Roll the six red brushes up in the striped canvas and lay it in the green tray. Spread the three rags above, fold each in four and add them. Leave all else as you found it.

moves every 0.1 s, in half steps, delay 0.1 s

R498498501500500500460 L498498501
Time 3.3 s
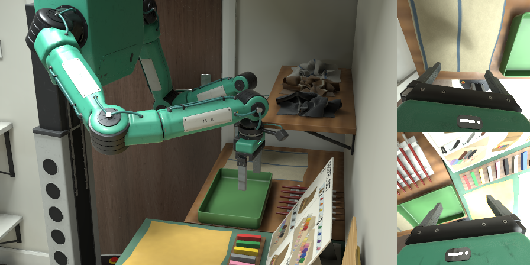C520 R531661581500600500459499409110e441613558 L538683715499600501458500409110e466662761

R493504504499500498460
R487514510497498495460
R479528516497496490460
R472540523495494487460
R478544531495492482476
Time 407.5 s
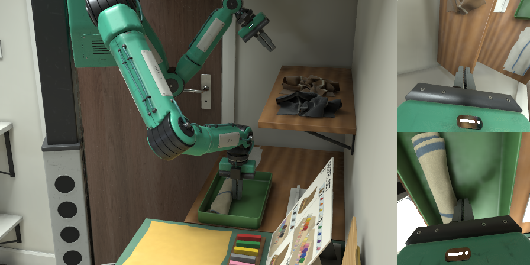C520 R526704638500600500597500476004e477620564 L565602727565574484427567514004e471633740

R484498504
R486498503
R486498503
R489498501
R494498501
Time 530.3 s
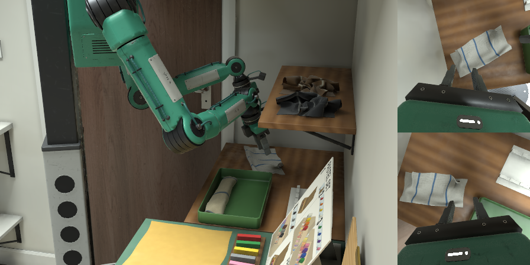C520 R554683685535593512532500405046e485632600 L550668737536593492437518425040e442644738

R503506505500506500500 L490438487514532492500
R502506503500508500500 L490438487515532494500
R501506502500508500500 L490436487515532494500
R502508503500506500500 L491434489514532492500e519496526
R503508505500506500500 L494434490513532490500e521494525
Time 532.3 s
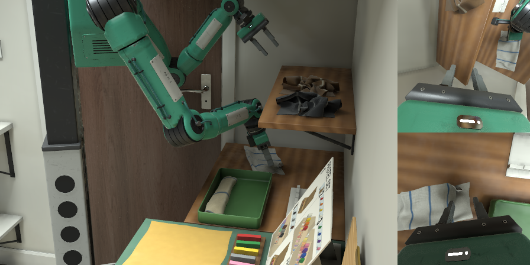C520 R560696691537593502506500400046e485634616 L565601727565574484427567514040e473629763

hold
hold
hold
hold
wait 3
R499504503
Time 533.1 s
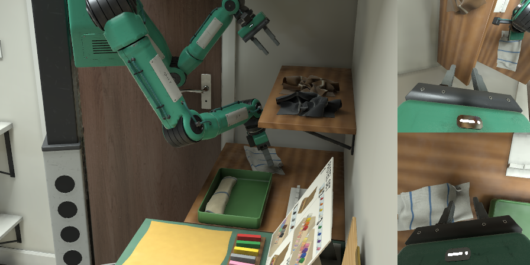C520 R560696691537593502505500400046e484634616 L565602727565574484427567514040e473629763

R500512507502502499500
R502518512503504501500
R503524514504504500500
R502522512
R500522509502502499500
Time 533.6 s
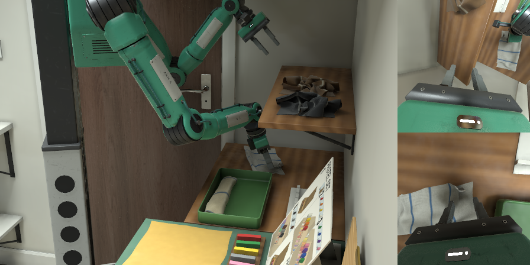C520 R561701694537593504503503400046e484634620 L565602727565574484427567514040e473629763

R500516504502502499500
R499512503
R497510499
R497508499
R497508499
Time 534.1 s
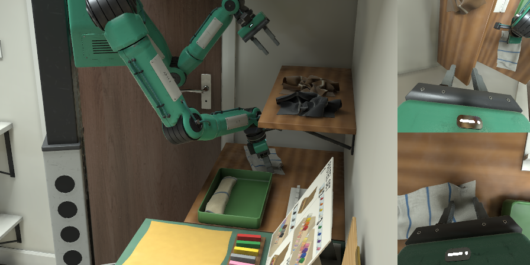C520 R561705695538593504502503400046e484634622 L565602727565574484427567514040e473629763

R497506499
hold
R497506499501500502500
hold
hold
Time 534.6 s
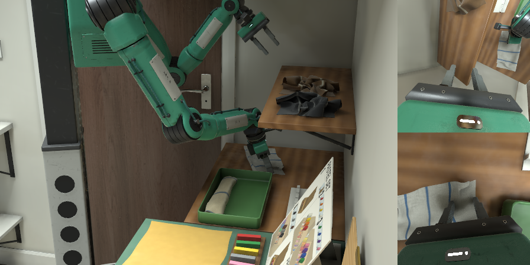C520 R561705695538593503502503400046e484634622 L565602727565574484427567514040e473629763

R497506499501500502497
hold
R497506499502500499497
Re505498497
R497506499503500501497
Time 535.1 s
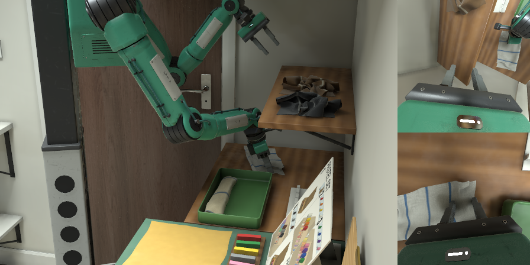C520 R561705695538592503502503400041e484634622 L564602727565574484427567514040e473629763

hold
R497506499501500502497
hold
R497506499503500501497
hold
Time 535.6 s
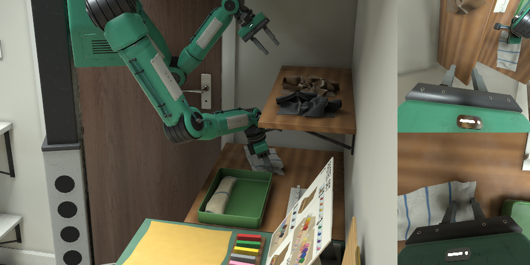C520 R561705695537593504502503400033e485634622 L565602727565574484427567514040e473629763

R496506498500500500497
R497506499500500500500
R497506499501500502497
hold
R497506499500500500497
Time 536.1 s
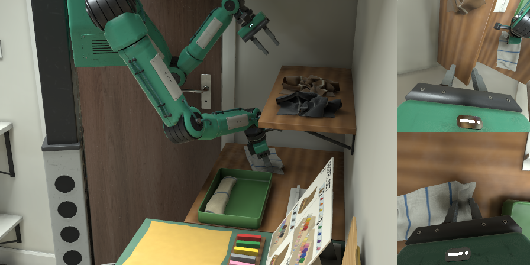C520 R561705695537593503502503400028e485634622 L565601727565574484427567514040e473629763

hold
R497506499503500501497
R497506499503500501500
R496506498501500502497
hold
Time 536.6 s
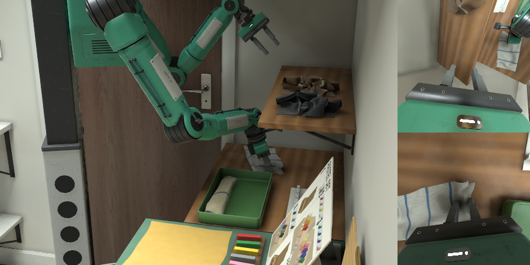C520 R561705695537593504502503400021e485634622 L564601727565574484427567514040e473629763

R497506499500500500497
hold
R496506500500500500497
hold
R496506498501500502497
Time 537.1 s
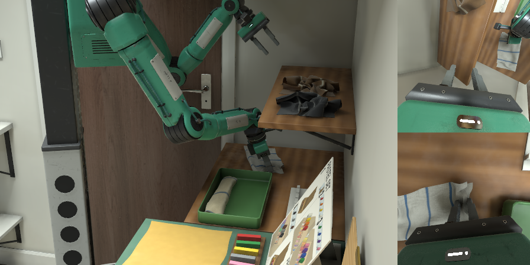C520 R561705695538593503502503400018e484634622 L565601727565574484427567514040e473629763

hold
R496506498501500502497
hold
R496506498500500500497
hold
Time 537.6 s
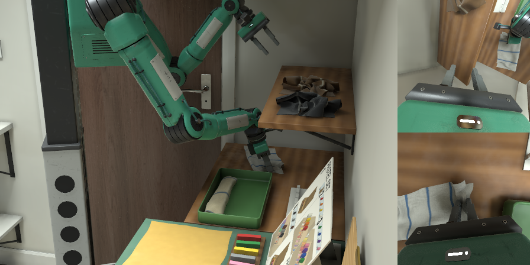C520 R561705695538593504502504400012e484634622 L565601727565574484427567514040e473629763

R495506496498500501497
hold
R498506497500500500497
hold
hold
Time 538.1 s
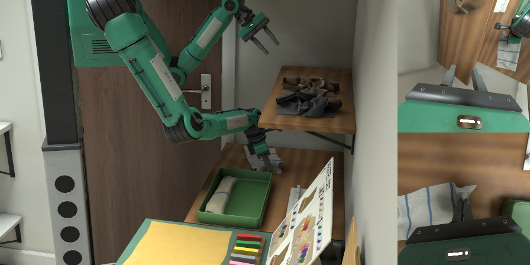C520 R561705695538592504502504400003e484634621 L564601727565574484427567514040e473629763

hold
R496506498498500501497
hold
hold
R496506498501500502504
hold
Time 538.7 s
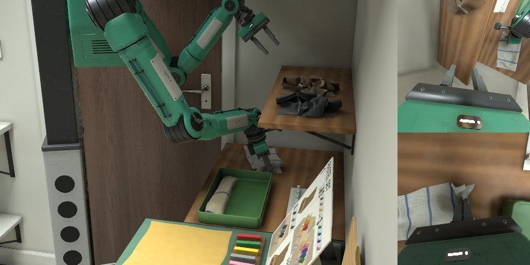C520 R561705695538593504501504400002e484634622 L565602727565574484427567514040e473629763

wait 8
R496500498
R496494498500498500500
R497484499
R497474499
R498470501503500501500
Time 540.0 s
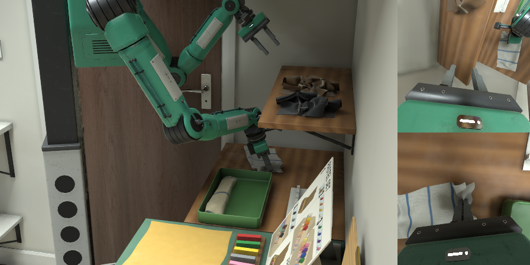C520 R561703695537593505502504400002e484634620 L565602727565574484427567514040e473629763

R498472501
R498472501503498501500
R498472501502498499500
R498476501502498499500
R497482502
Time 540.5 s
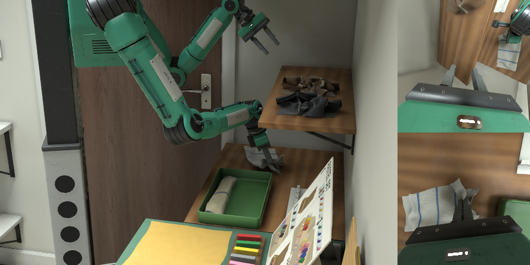C520 R561696696537593507503506400002e484634618 L565602727565574484427567514040e473629763

R498490501502500499500
hold
hold
hold
hold
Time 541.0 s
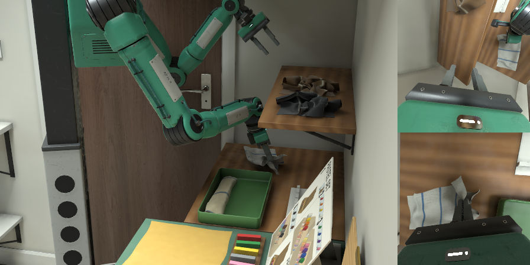C520 R561695696537592508504507400002e484634618 L565602727565574484427567514040e473629763

hold
hold
hold
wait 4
R497496506
R495492512501500502500
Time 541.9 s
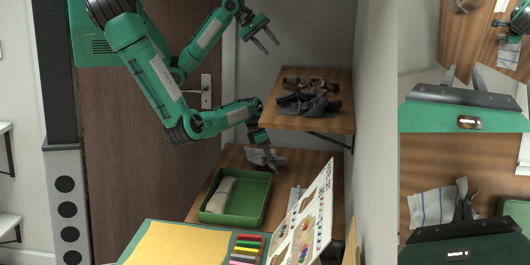C520 R561695696537592508504507400002e484634618 L565602727565574484427567514040e473629763

R496488521503498501500
R496486525503498501500
R495486528504498502500
R495488528
R495488531504498502500e512492521
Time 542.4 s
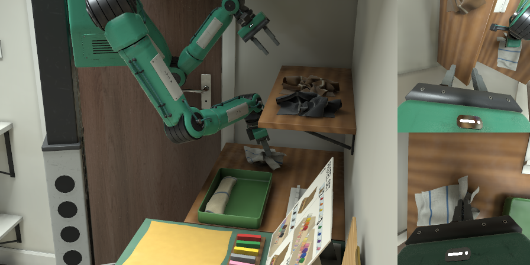C520 R560692703536593510505509401002e485633623 L565602727565574484427567514040e473629763

R495490531e511492519
R496490530503498501500
R495492531504498500500
R495492531505498501500
R495496531
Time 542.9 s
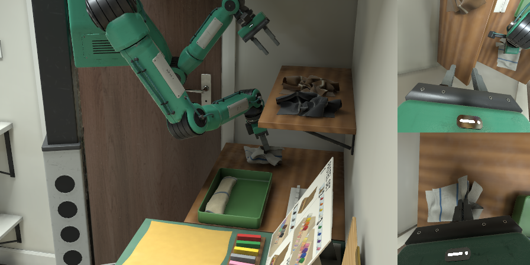C520 R559690711535593514506512401002e487632628 L565602727565574484427567514040e473629763

R497496532504498502500
R496498532
R496498530504500500500
R495500531504500500500
R495504528505500501500
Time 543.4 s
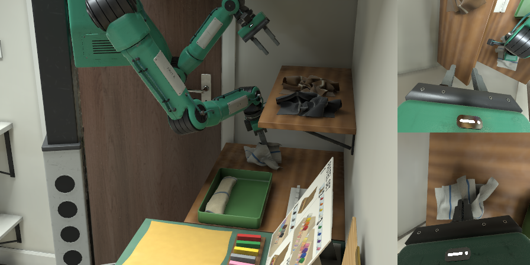C520 R559690720533593517507515401002e487631635 L565602727565574484427567514040e473629763

R495506531
R496508530503500501500
R496508530503498501500
R495508528505500501500
R495508528
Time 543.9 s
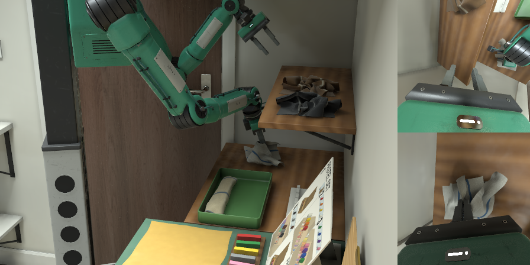C520 R558692728532593520507518402002e487629642 L565602727565574484427567514040e473629763

R497508523503500501500
R497504515
R497502506
hold
hold
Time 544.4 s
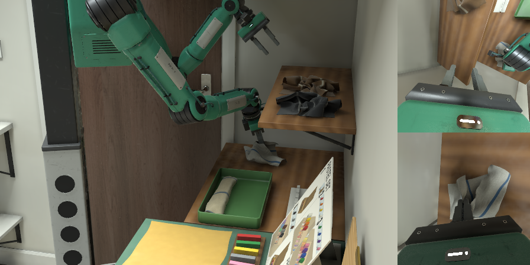C520 R558694733531593521507520402002e487628646 L565602727565574484427567514040e473629763

hold
hold
hold
R498496497
R500496496
hold
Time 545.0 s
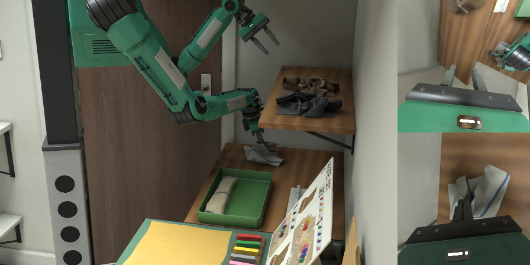C520 R558694732531593521507520402002e487628645 L565602727565574484427567514040e473629763

R499498498
hold
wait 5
Re510494497
Re522490490
R499496498e532484484
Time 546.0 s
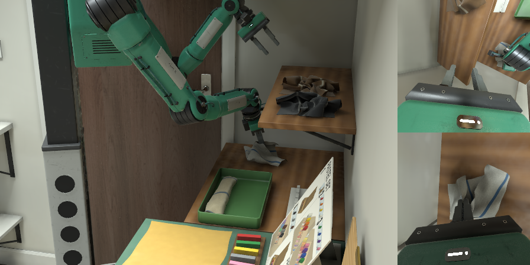C520 R558694732531593521507520402002e489627644 L565602727565574484427567514040e473629763

Re537478484
Re539474484
R497500499e534476487
R497502502503498501500e520486498
R495504507
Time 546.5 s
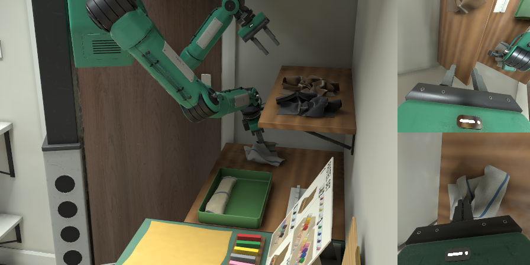C520 R558694733531592522507521402002e497623641 L565602727565574484427567514040e473629763

R491508512501498502500
R489510518501496502500
R489512518501496502500
R489512518501496502500
R491512517503498501500
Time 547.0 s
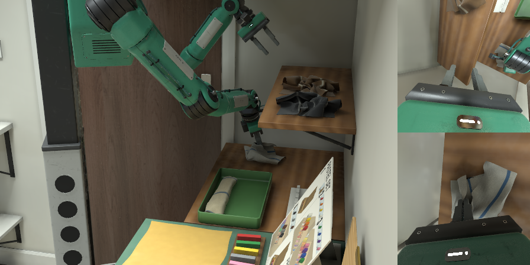C520 R556698737529593523509521403002e496622645 L565602727565574484427567514040e473629763

R491514517503498501500
R494516513
R494514510
R496512509
R499508505
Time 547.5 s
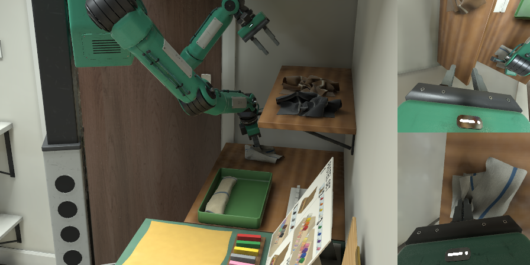C520 R554702741528593524510522403002e494621651 L565602727565574484427567514040e473629763

R498502501
hold
hold
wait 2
R499498498500500500528
hold
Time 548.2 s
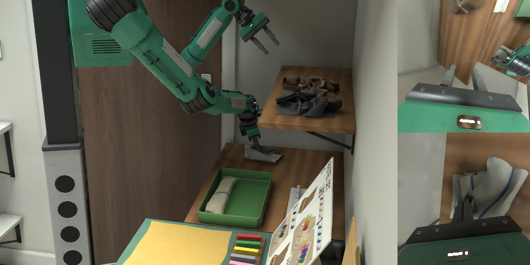C520 R555703741528593524510522403002e494620652 L565602727565574484427567514040e473629763

hold
hold
hold
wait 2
R497486495
R498474492
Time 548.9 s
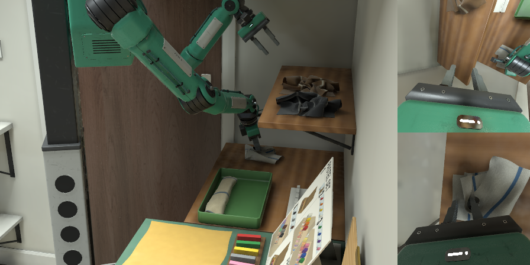C520 R555703741528593524510522403030e494620651 L565602727565574484427567514040e473629763

R499460487
R501452481
R501456469499496498500
R502462460497492495500e519504448
R504468451495490496500
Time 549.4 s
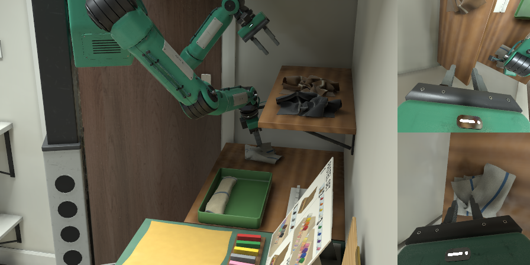C520 R555693736529593524512522403030e497623640 L565602727565574484427567514040e473629763

R506472450495490496500
R505474449495490496500
R503476450497490495500
R505474449497490495500
R506476450495492496500
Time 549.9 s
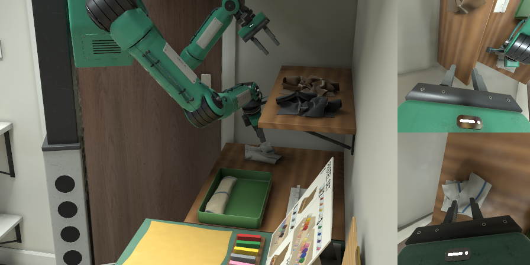C520 R557686724531592524522517404030e500623626 L565602727565574484427567514040e473629763

R504480459495492496500
R502486471498494497500
R500490484
hold
hold
